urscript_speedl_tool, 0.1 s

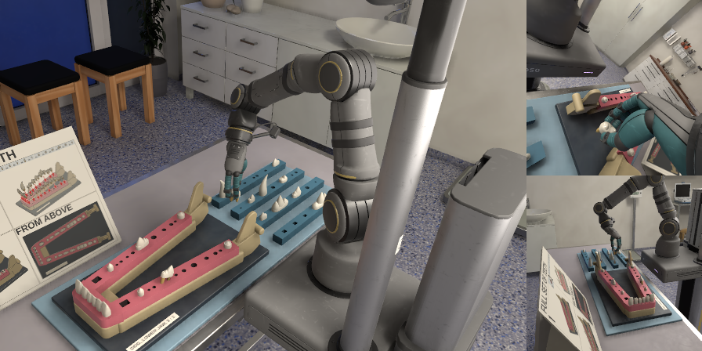R -24 647 932, 0 100 1, -27 1 -96, 14, tips 13 25 104, 21 51 106, 5 53 105. Base. Camera 1608, 4 54 84, 100 -7 0

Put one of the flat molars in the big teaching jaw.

speedl(in_tool([-0.031, 0.170, -0.005, -0.04, 0.04, -1.32]), a=5)
rq_move(255)
set_thumb([0.000, 0.000, 0.000])
set_index([0.000, 0.000, 0.000])
set_middle([0.000, 0.000, 0.000])
set_base([0.000, 0.000, 0.00])
